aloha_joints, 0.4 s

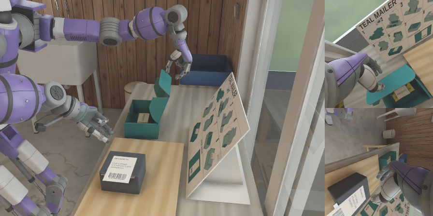R joints 128 68 -126 134 46 -30 -35, 447 -158 154, 75 -6 -65, -17 94 -29, 53, tips 15 13 125, 23 81 126, 6 81 125, -10 40 66. L joints 105 16 -45 45 49 -104 19, 629 185 245, -50 -3 -87, -87 -4 50, 29, tips 15 -25 124, 24 -69 125, 6 -69 125, -10 -40 66. Torso joints 447. Base. Camera 700 -872 646, -9 88 -47, 99 11 1
[1.824, 0.288, -0.790, 0.780, 0.861, -1.810, 0.337, 0.30, 0.015, -0.025, 0.124, 0.024, -0.069, 0.125, 0.006, -0.069, 0.125, -0.010, -0.040, 0.066, 2.226, 1.193, -2.198, 2.346, 0.802, -0.519, -0.607, 0.55, 0.015, 0.013, 0.125, 0.023, 0.081, 0.126, 0.006, 0.081, 0.125, -0.010, 0.040, 0.066, 0.447, 0.000, 0.000, 0.000]

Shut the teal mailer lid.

[1.825, 0.288, -0.790, 0.782, 0.861, -1.813, 0.338, 0.30, 0.015, -0.026, 0.124, 0.024, -0.069, 0.125, 0.006, -0.070, 0.125, -0.010, -0.040, 0.065, 2.156, 1.149, -2.179, 2.454, 0.596, -0.972, -0.942, 0.55, 0.015, 0.012, 0.125, 0.023, 0.081, 0.126, 0.006, 0.081, 0.125, -0.010, 0.040, 0.065, 0.447, 0.000, 0.000, 0.000]
